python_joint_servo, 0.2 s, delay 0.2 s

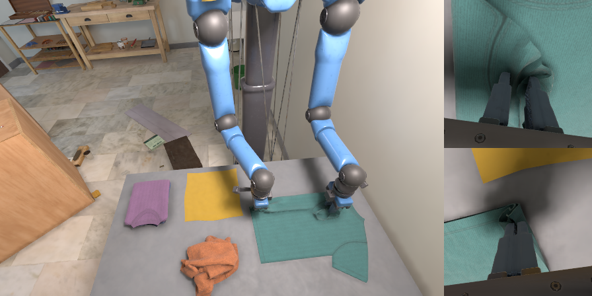R joints -18 8 88 2 -102 -71, 444 -90 832, -10 0 -99, -99 0 10, 2. L joints -1 6 89 0 -96 -89, 476 208 826, 0 0 -100, 100 0 0, 22. Torso joints 747. Base. Camera 847 -215 1643, -68 0 -73, 7 100 -6
right.servo_j([-0.314, 0.137, 1.544, 0.031, -1.777, -1.247])
right.gripper.move(0.002)
left.servo_j([-0.020, 0.111, 1.561, -0.002, -1.673, -1.551])
left.gripper.move(0.022)
torso.move(0.747)
base.move(0.000, 0.000, 0.000)

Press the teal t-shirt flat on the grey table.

right.servo_j([-0.263, 0.269, 1.341, 0.067, -1.833, -1.295])
right.gripper.move(0.004)
left.servo_j([-0.058, 0.123, 1.626, 0.000, -1.749, -1.515])
